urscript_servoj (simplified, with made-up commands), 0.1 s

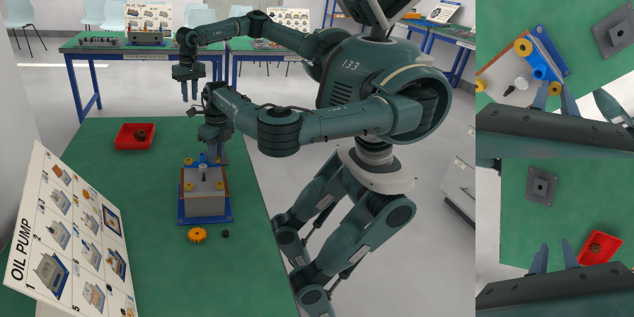R joints 107 51 -109 86 -79 85 94, 515 -313 204, 0 0 -100, 88 47 0, 27. L joints 85 11 -93 86 86 -86 27, 449 -20 121, 0 -1 -100, -75 -66 1, 24. Torso joints 384. Base. Camera 544 818 638, -16 -84 -52, -99 16 4
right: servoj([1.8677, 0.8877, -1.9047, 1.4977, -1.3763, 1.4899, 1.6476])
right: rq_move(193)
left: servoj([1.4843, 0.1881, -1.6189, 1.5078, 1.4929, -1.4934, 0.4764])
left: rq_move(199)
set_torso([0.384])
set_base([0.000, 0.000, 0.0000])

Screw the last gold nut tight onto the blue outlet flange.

right: servoj([1.8658, 0.8882, -1.9058, 1.4992, -1.3781, 1.4868, 1.6485])
left: servoj([1.4917, 0.1846, -1.6327, 1.5083, 1.4951, -1.4860, 0.0019])
left: rq_move(254)
set_torso([0.385])
set_base([0.000, 0.000, 0.0002])
